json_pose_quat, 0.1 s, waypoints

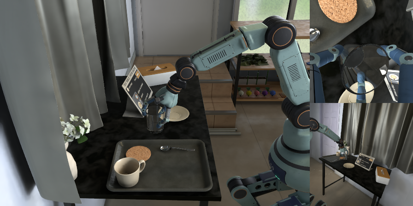R 596 -78 102, 49 -10 -87, 25 -93 25, 74, tips 0 -47 146, 38 22 146, -39 22 147. Base. Camera 719 912 725, -11 -87 -49, -99 15 -3
{"arm": {"position": [0.596, -0.078, 0.102], "rotation": [0.094, 0.953, 0.155, 0.242], "gripper": 0.074, "thumb": [0.000, -0.047, 0.146], "index": [0.038, 0.022, 0.146], "middle": [-0.039, 0.022, 0.147]}, "base": [0.000, 0.000, 0.000]}

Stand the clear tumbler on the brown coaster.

{"arm": {"position": [0.652, -0.002, 0.098], "rotation": [0.092, 0.953, 0.155, 0.244], "gripper": 0.060, "thumb": [0.000, -0.036, 0.144], "index": [0.025, 0.015, 0.144], "middle": [-0.025, 0.015, 0.144]}}
